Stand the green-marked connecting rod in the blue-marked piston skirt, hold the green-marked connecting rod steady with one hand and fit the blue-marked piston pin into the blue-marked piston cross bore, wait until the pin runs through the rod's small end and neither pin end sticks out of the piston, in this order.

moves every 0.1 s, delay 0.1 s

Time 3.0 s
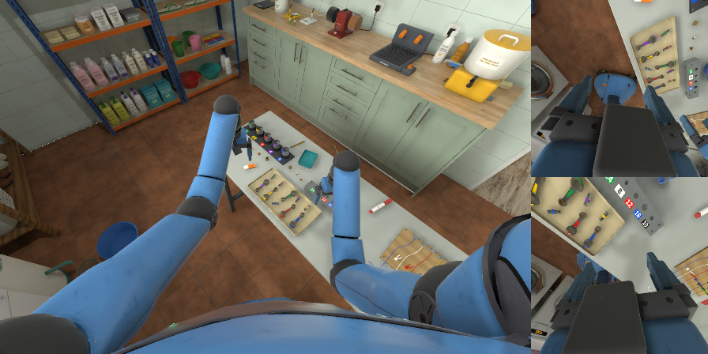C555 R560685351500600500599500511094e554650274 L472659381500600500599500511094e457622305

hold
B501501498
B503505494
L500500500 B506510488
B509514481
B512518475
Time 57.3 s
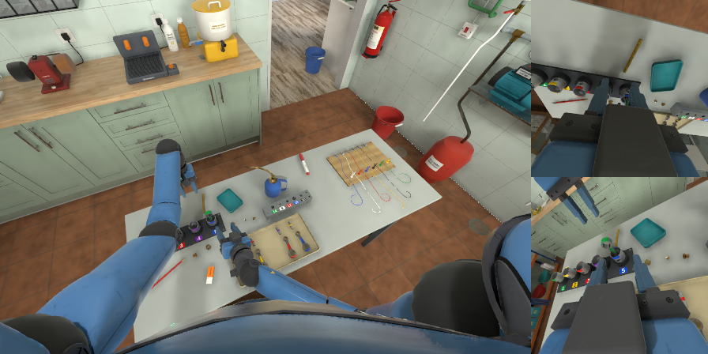C555 R460694327450542576587530540048e559653246 L421694364506599486591500541038e433633294

hold
hold
hold
hold
hold
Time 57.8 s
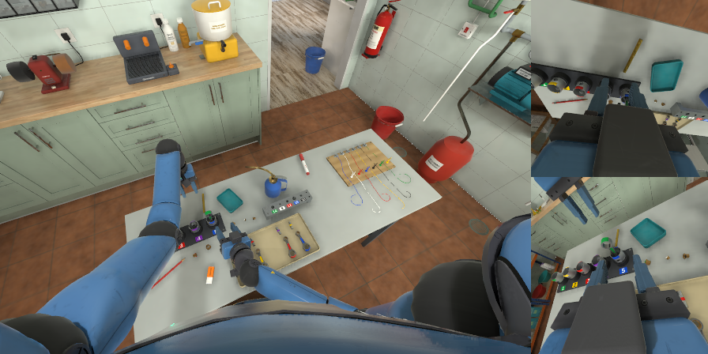C555 R460694327450542576587530540048e559653246 L421694364506599486591500541038e434633294

hold
hold
hold
hold
hold
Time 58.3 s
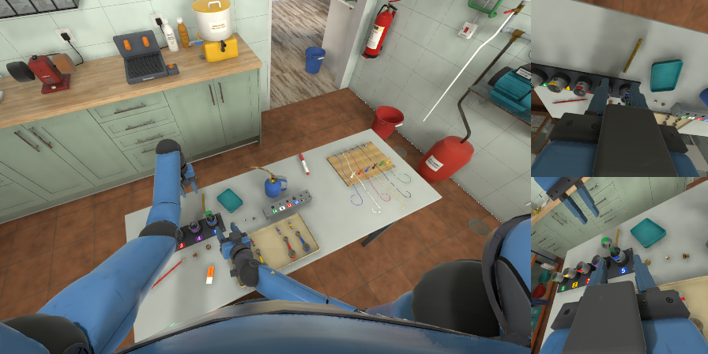C555 R460694327450542576587530540048e559653246 L421694364506599486591500541038e433633294

done
